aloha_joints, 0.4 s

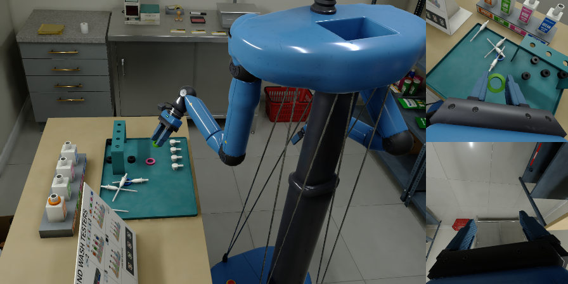R joints -4 -60 143 -3 -52 5, 211 -215 129, 52 0 -85, 0 100 0, 94. L joints 12 -3 118 -43 -110 -113, 361 423 174, -15 63 -76, 99 13 -8, 38. Torso joints 793. Base. Camera -945 868 1160, 72 -39 -58, -43 -90 7
[0.209, -0.053, 2.060, -0.759, -1.912, -1.981, 0.40, -0.071, -1.051, 2.499, -0.051, -0.901, 0.092, 1.00, 0.793, 0.000, 0.000, 0.000]

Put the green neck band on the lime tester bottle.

[0.421, 0.167, 1.885, -0.705, -1.805, -2.152, 0.00, -0.070, -1.052, 2.499, -0.050, -0.899, 0.091, 1.00, 0.793, 0.000, 0.000, 0.000]
